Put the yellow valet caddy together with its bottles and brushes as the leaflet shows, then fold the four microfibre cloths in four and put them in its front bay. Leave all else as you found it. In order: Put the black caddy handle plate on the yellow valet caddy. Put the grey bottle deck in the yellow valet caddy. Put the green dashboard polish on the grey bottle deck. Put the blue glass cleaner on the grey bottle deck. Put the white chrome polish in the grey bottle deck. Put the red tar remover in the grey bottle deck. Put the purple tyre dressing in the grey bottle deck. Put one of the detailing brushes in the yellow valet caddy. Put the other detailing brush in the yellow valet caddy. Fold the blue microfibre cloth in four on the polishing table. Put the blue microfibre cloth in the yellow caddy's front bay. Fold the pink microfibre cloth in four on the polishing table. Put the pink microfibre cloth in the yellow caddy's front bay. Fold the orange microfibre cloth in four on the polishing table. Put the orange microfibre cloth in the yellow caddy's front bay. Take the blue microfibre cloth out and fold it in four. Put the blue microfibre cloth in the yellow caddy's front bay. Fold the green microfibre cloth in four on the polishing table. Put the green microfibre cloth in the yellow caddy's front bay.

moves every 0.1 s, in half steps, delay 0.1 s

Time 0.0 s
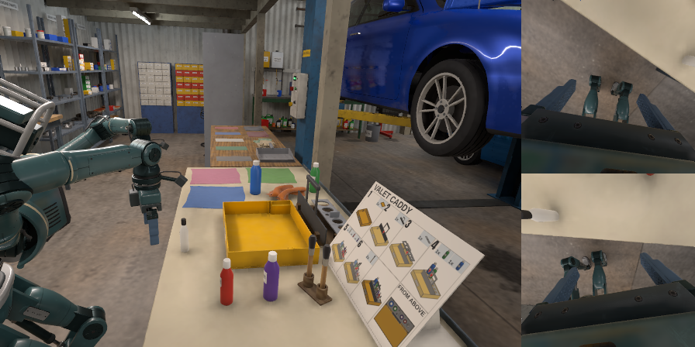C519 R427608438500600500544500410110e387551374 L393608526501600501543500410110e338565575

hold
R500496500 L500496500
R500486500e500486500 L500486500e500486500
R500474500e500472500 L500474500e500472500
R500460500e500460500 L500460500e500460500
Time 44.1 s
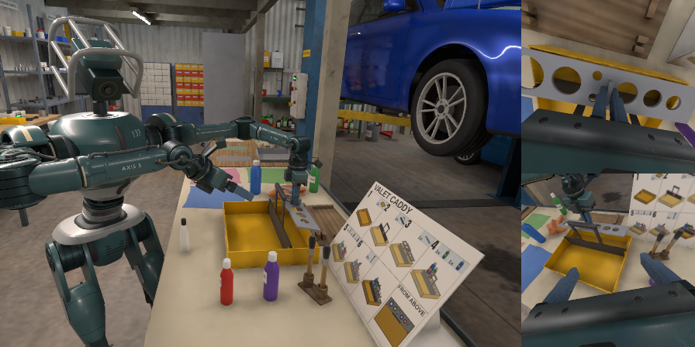C519 R484583457564558550561500421110e386555387 L532617516500600500515500401008e484559573

L493526493
L498510498
hold
hold
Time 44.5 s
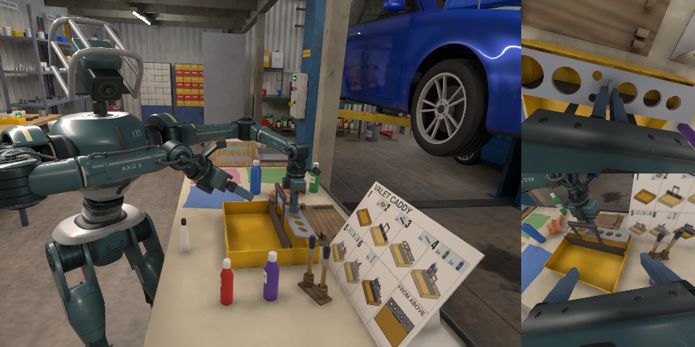C519 R484583457564558550562500421110e386555387 L531622514500600499515500401008e484560572

L500502500
L498506500
L498510498502500500500
L498510498
L498510498
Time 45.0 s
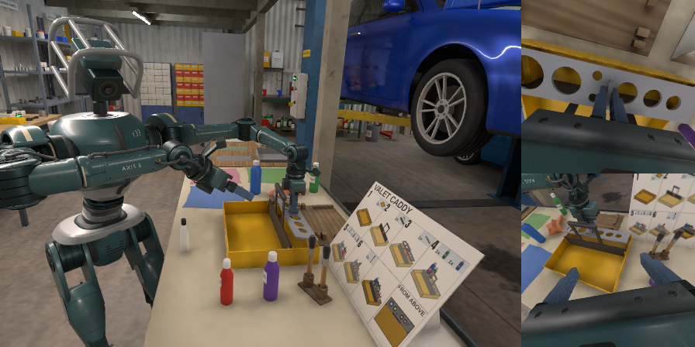C519 R484583457564558550562500421110e386555387 L531624514500600500515500401008e484560572

L498512500
L498512502
L500512502
L500510500
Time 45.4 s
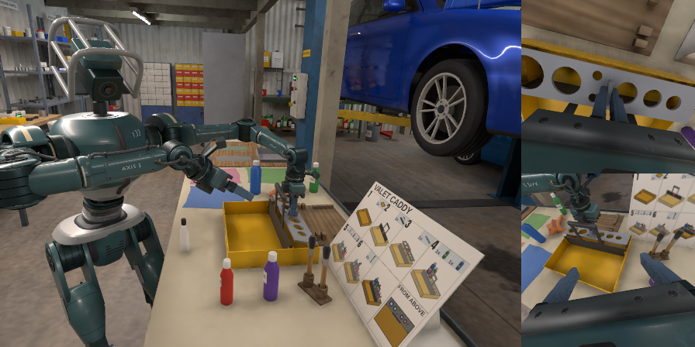C519 R484583457564558550561500421110e386555387 L531626513500600500515500401008e484561571

L500510500
L500510500
L500512500
L500514500
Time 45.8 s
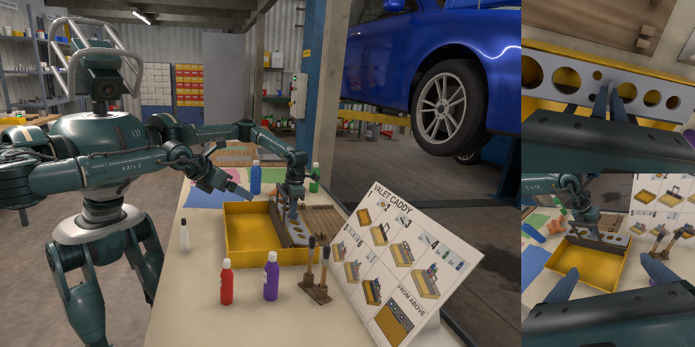C519 R484583457564558550561500421110e386555387 L531628514500600501515501401008e485562571

L500514500
L500496500498500500500
L500496500
hold
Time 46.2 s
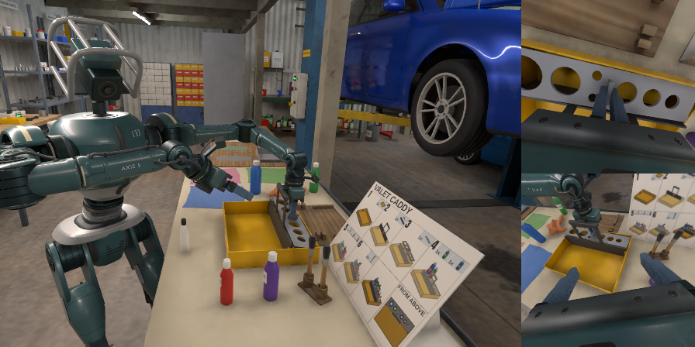C519 R484583457564558550561500421110e386555387 L530630514501600502515502401008e485562571

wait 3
L500500498496500500500
L500498496
L499496494
hold
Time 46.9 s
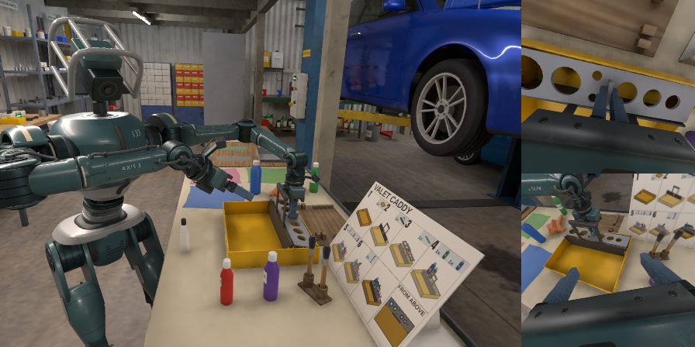C519 R484583457564558550562500421110e386555387 L531629514500600502515502401008e485562571

L500500496
L500506498
L500510498
L500512500
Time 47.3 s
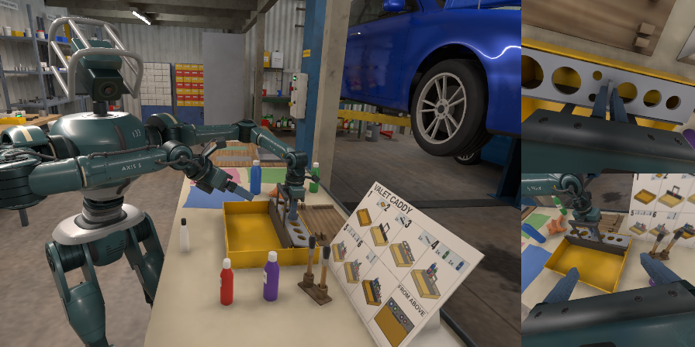C519 R484583457564558550562500421110e386555387 L531629513500600500515500401008e485562571

L500512500
L500510500
L500510500
L498512500
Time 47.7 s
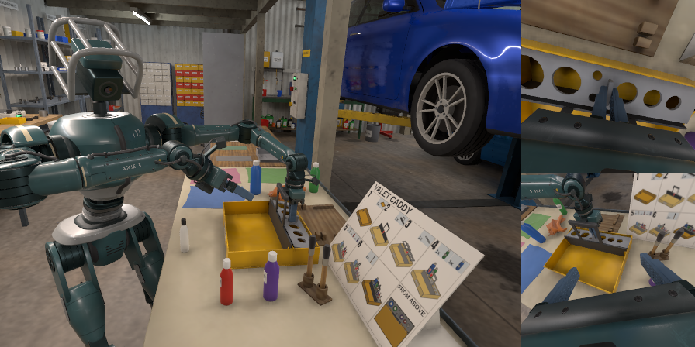C519 R484583457564558550562500421110e386555387 L531632513500600500515500401008e485563570

L500500500500500500500
hold
hold
hold
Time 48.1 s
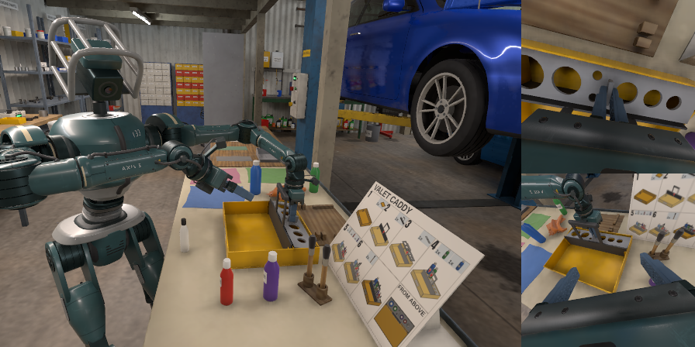C519 R484583457564558550561500421110e386555387 L531632513500600500515500401008e485563571

hold
hold
L500498500500500500508
L498500500
L498502500
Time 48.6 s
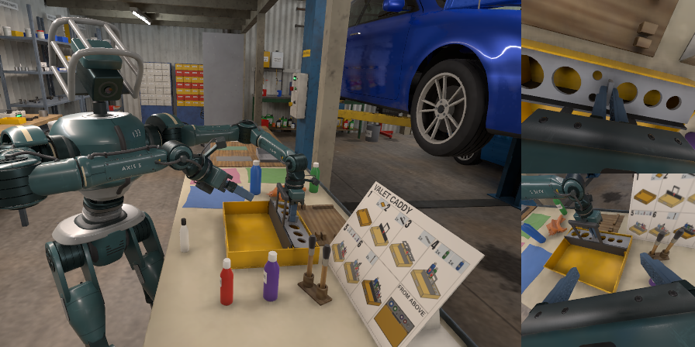C519 R484583457564558550561500421110e386555387 L531632513500600500515500401008e485563570

L498504500
L498506500500502502508
L498508500
L500506500
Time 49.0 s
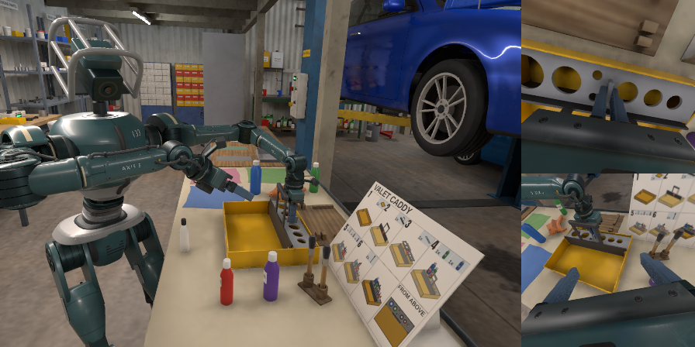C519 R484583457564558550561500421110e386555387 L530632513500600500515500401008e485563571

hold
hold
L500502500500500500518
hold
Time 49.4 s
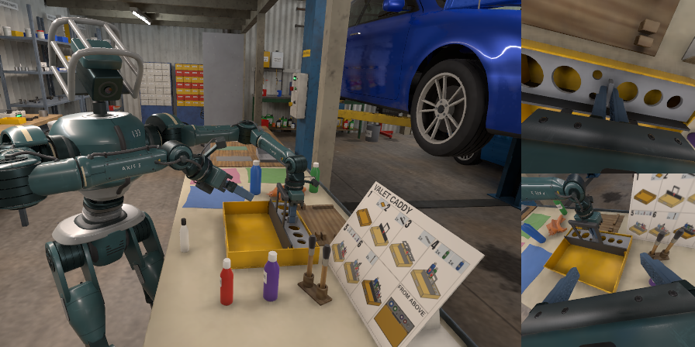C519 R484583457564558550561500421110e386555387 L530633513500600500514500401012e485563570

hold
hold
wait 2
L502474500
L502448500
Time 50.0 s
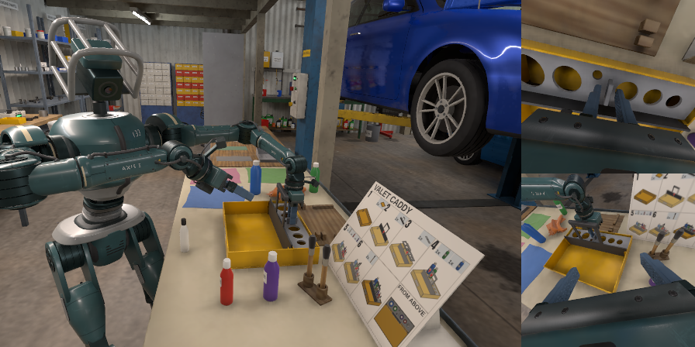C519 R484583457564558550562500421110e386555387 L530633513500600500514500401026e485563570

L502436500
L502438502
L504438504502496500500
L507438507502494498500
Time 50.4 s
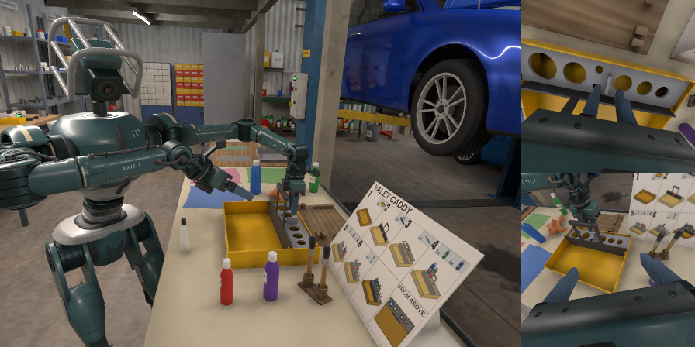C519 R484583457564558550562500421110e386555387 L531622513500600500514500401026e484561571

L507438509500492498500
L507438511500492496500
L507438513502492496500
L505440514502492496500
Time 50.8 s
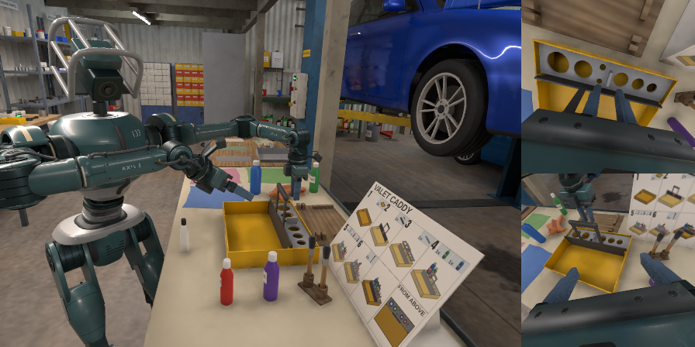C519 R484583457564558550562500421110e386555387 L532609515502600500520500402026e484558572

L507440511500492498500
L507444511500494498500e498478498
L505464508502496498500e500486498
Le500492498
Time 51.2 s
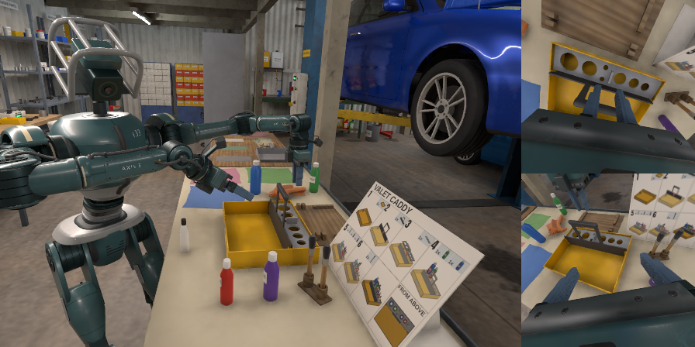C519 R484583457564558550562500421110e386555387 L533596517504600500525499403026e483555573

hold
hold
hold
hold
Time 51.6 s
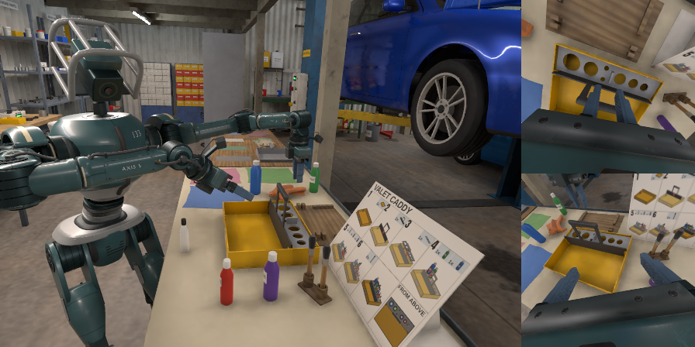C519 R484583457564558550561500421110e386555387 L534595518505600501526500403026e483554573

L500500500
hold
L500500502500498500540
L503498516498484496540
L507498531495470492540
L510496539493464491535
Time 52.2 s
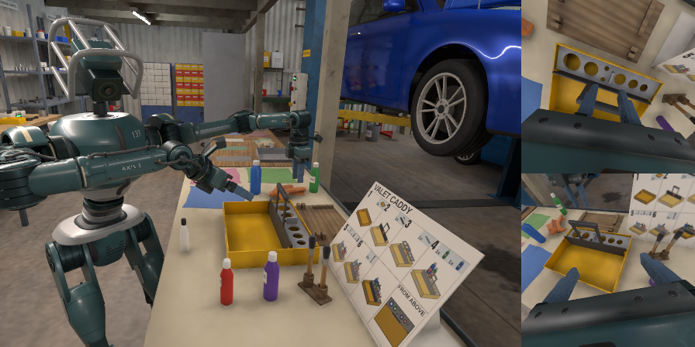C519 R484583457564558550561500421110e386555387 L534595519506600501530499405040e483554574

L510496541493462489500
L510496539493462489500
L510496539493462491500
L510496539493462491500
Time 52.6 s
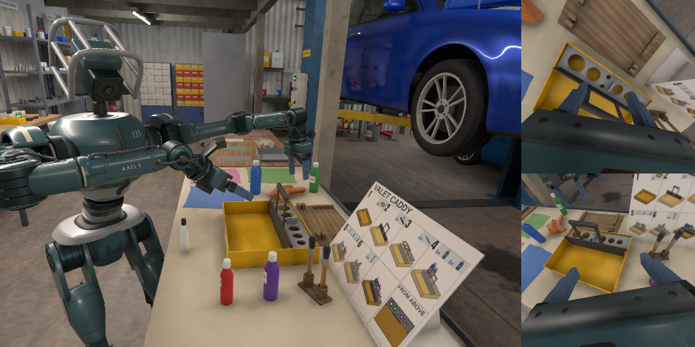C519 R484583457564558550562500421110e386555387 L536594527513599498554491416075e479557581

L512498541495462490500
L510498541495462490500
L510496541493462491500
L510496541493462491500
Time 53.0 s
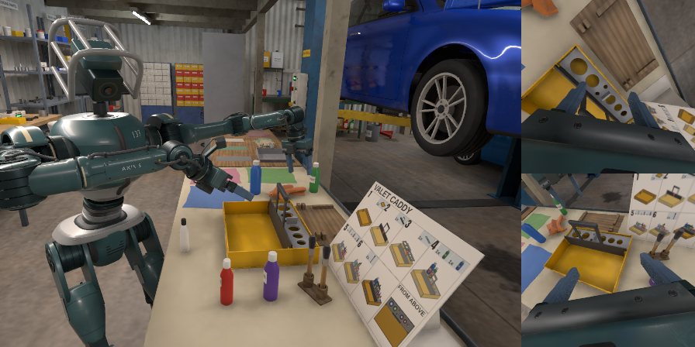C519 R484583457564558550562500421110e386555387 L538593535520598498574484434075e475559586

L510496541495462490500
L510496541495462490500
L510496541495462490500
L510498541493462491500
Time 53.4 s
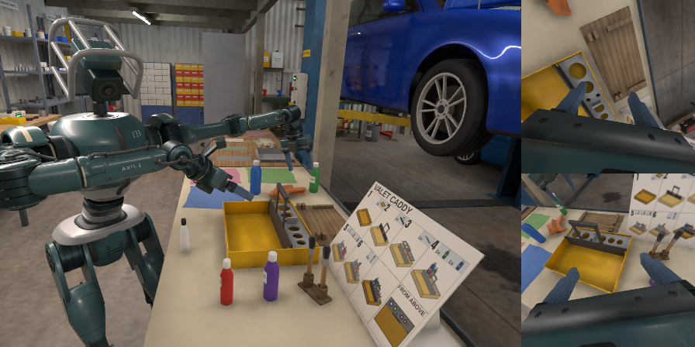C519 R484583457564558550562500421110e386555387 L540592544527596501587475458075e471561591

L510498541493462489500
L510496541495462488500
L508496541495462490500
L508496541495462490500
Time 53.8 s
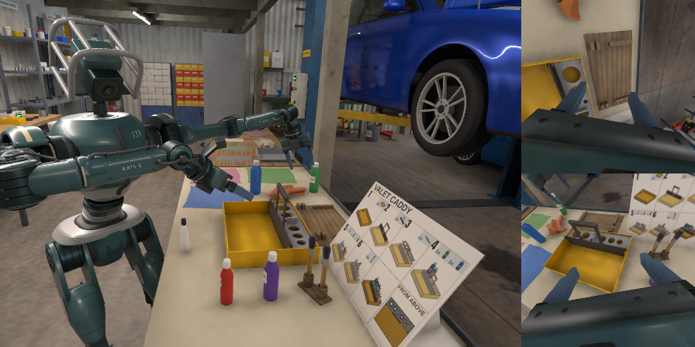C519 R484583457564558550562500421110e386555387 L542592553534594504593467485075e468563594

L510498543493462491500
L510496543493464491500
L508496543493464491500
L508498541495462488500
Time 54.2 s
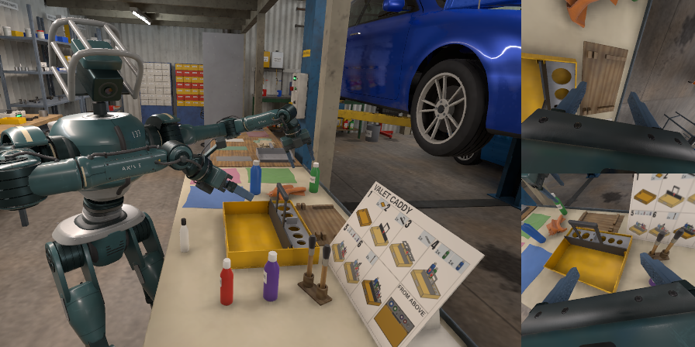C519 R484583457564558550562500421110e386555387 L544591561538592510591461512075e465565596

L510500541493462489500
L510508541489466487500
L510514539487470485500
L506512526491482491500
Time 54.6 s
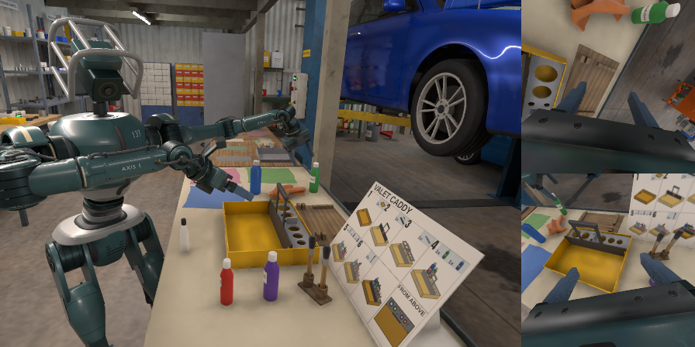C519 R484583457564558550562500421110e386555387 L546591570542589515581455538075e462566599

hold
hold
L500500500500500500500
L500500504498498498500
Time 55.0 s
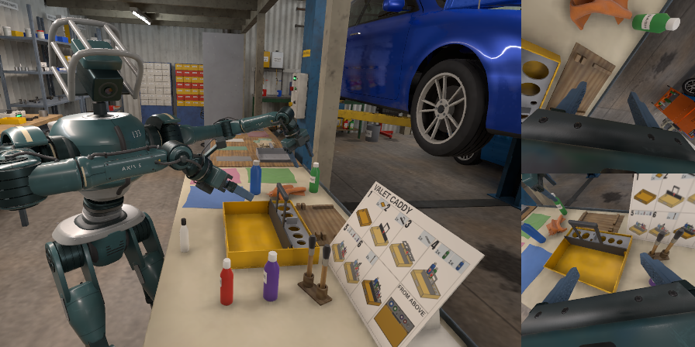C519 R484583457564558550561500421110e386555387 L547593573545588515576454546075e460567600

L506506518493488493500
L511514531489476485500
L514520541484468483500e477520512
L514518543482468482500
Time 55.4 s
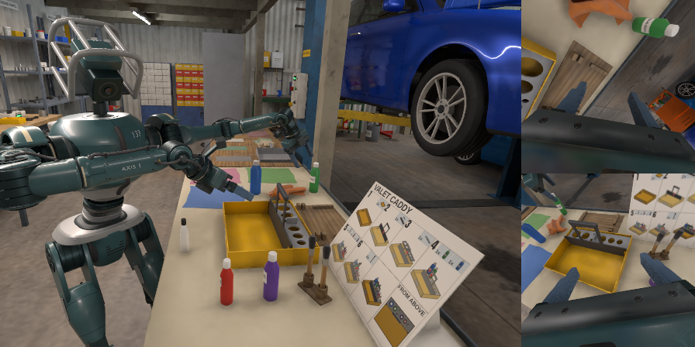C519 R484583457564558550562500421110e386555387 L548594577548586515569452554075e458568602

L514516541482468482500
L512520543484468483500
L512520543484470483500
L512518543484470481500
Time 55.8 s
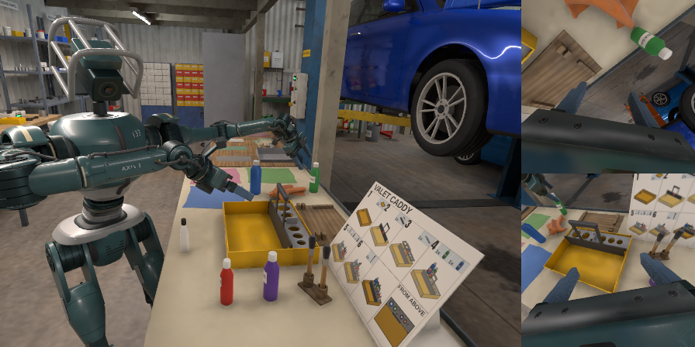C519 R484583457564558550562500421110e386555387 L551598585555582516548453574075e454572604

L510518543482468482500
L512518543482468484500
L512518543482468484500e488516503
L512518543484468481500
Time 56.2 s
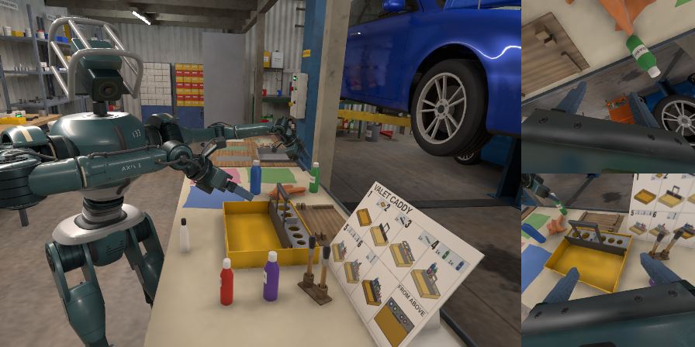C519 R484583457564558550562500421110e386555387 L554602594561577519524459588075e450574606

L512518543484468481500
L510518545484470483500
L510518543482470482500
L510518543482468482500
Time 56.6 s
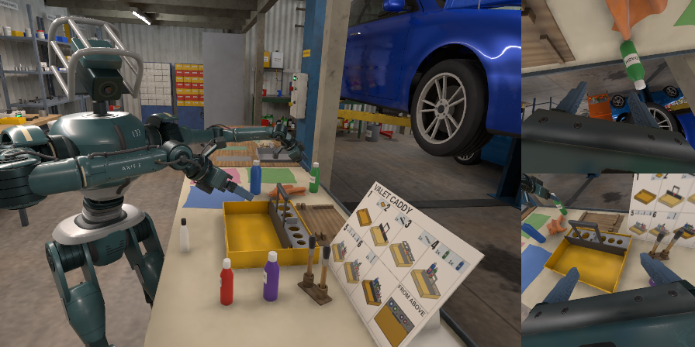C519 R484583457564558550561500421110e386555387 L556606604565572525499468595075e448576606

L510518543484468483500e498514498
L510518543484468483500
L510520545482468482500
L510518545482468482500
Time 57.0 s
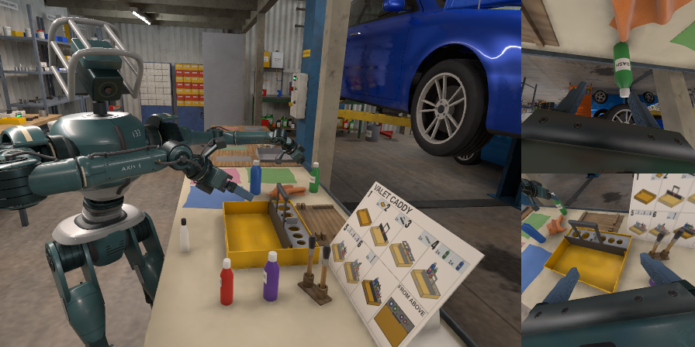C519 R484583457564558550561500421110e386555387 L558610612567567531474482595075e447579606

L510518545484470483500
L510516539486472483500
L504510526491482489500
L501504510496492496500
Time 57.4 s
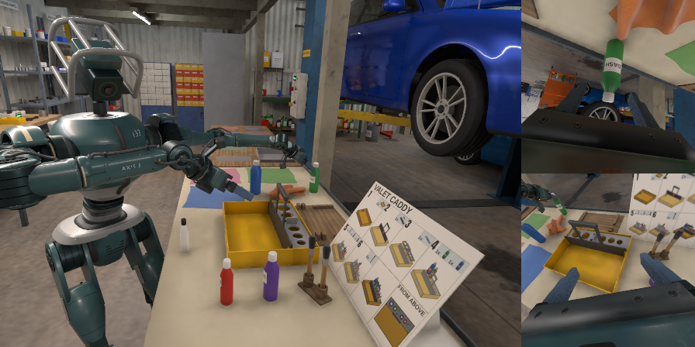C519 R484583457564558550561500421110e386555387 L561614622568562539452498588075e448579606

hold
hold
L513512507500500500493
L523522514
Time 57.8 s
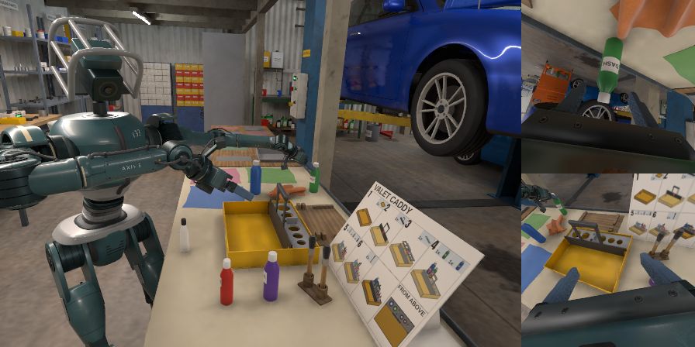C519 R484583457564558550561500421110e386555387 L561614623568562540449500586075e449579605

L530528517
L528528517
L528528517500502500500
L528528517e544466480
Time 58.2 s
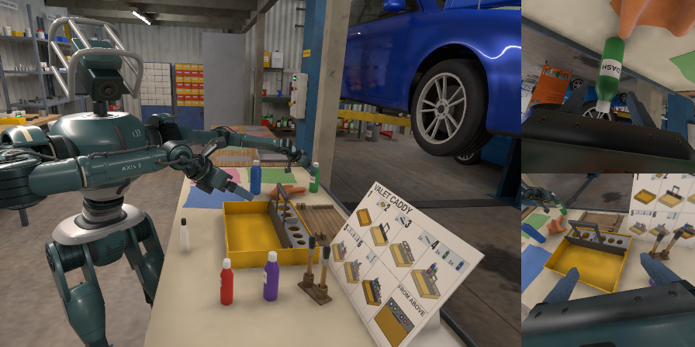C519 R484583457564558550561500421110e386555387 L566619626568562540449500586068e455576603

L528528517500500502500e548458471
L526526516e551462465
L517514510502500500500
hold
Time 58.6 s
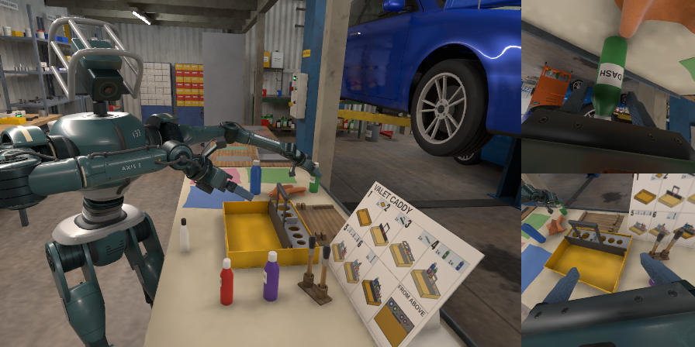C519 R484583457564558550561500421110e386555387 L572625630567563539450500586068e464569597

hold
hold
L500500500
hold
L500500500500500500493
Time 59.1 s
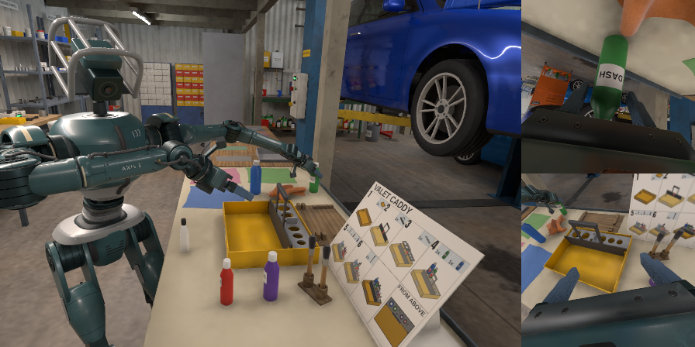C519 R484583457564558550562500421110e386555387 L573626630568562540450499586068e466568596

hold
L500500500500500500493
L500500500500500500493
L500500500500500500493
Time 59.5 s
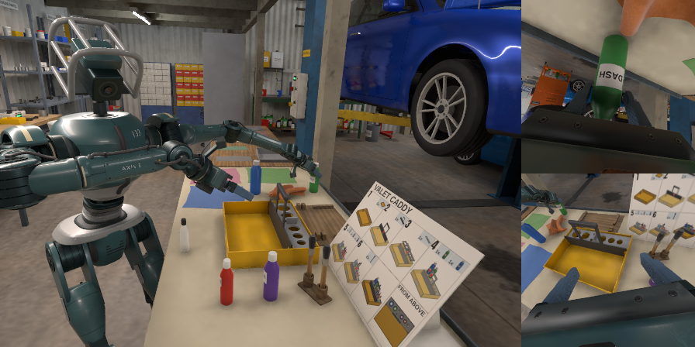C519 R484583457564558550561500421110e386555387 L573626630568562540450499586055e466568596

L500500500500500500493
L500500500500500500493
L500500500500500500493
hold
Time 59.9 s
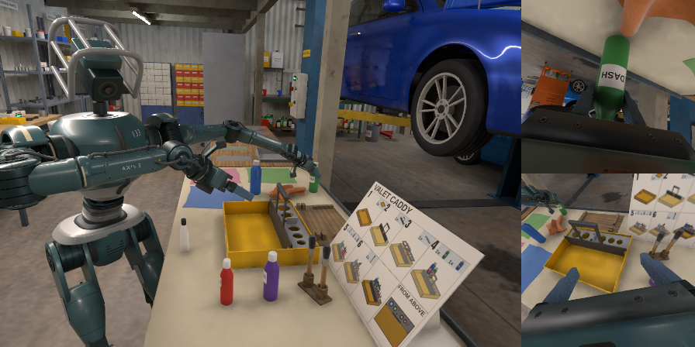C519 R484583457564558550561500421110e386555387 L573626630568562540450499586045e466568596

hold
L500500500500500500493
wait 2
L496474498498500500500
L494446497e470508523
L491430491498504498500e464508525
L489428485500508500500e466506523
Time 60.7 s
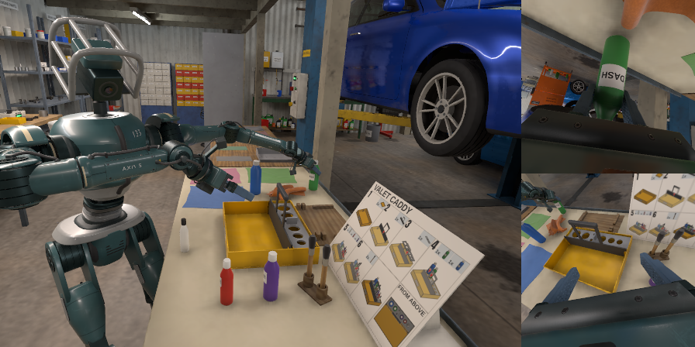C519 R484583457564558550562500421110e386555387 L572621630567563539450500586045e463569598

L488430481500508500500
L486434479502510500500
L487450467500516498500
L486466453500522498500
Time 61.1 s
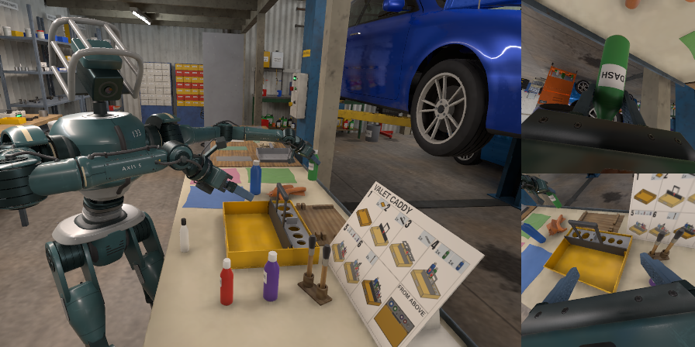C519 R484583457564558550562500421110e386555387 L570607627569563535455500589045e456571602

L485480443500528498500
L482486437500532500500
L482490435500534500500
L482488435500532500500e479518508
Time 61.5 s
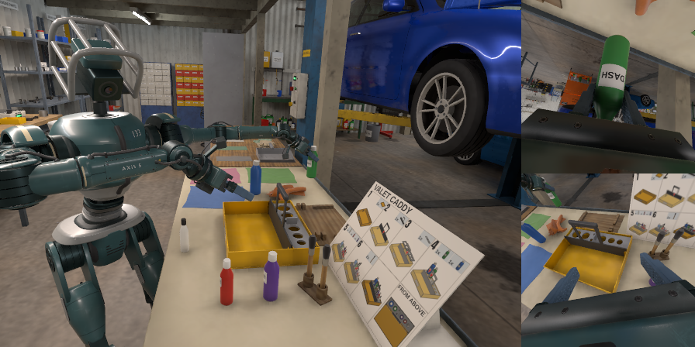C519 R484583457564558550562500421110e386555387 L566601616575562522472500596045e450573606

L482488437500532500500e477514508
L482488435498534500500e482512506
L480490436500532500500
L480488436500532500500
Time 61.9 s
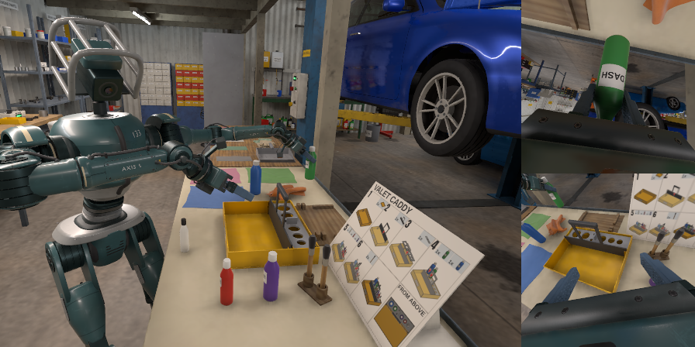C519 R484583457564558550562500421110e386555387 L562599603578562503496500600045e445576608

L480490438500532500500
L480488436498534500500
L480488436500532500500
L478488438500532500500e496508500
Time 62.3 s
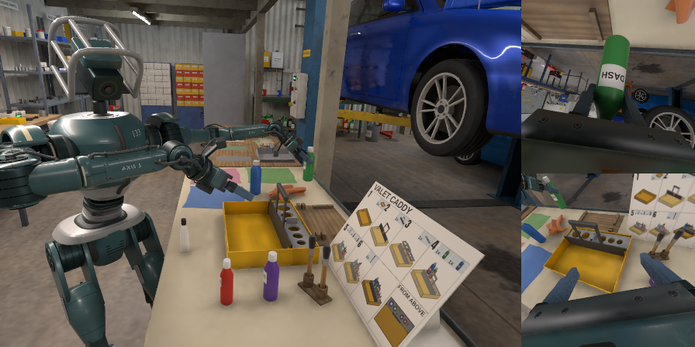C519 R484583457564558550562500421110e386555387 L558597589577562485519500598045e443576609

L478488438500532500500e500512498
L478490438498532500500
L476498438500532500500
L472504440500532500500
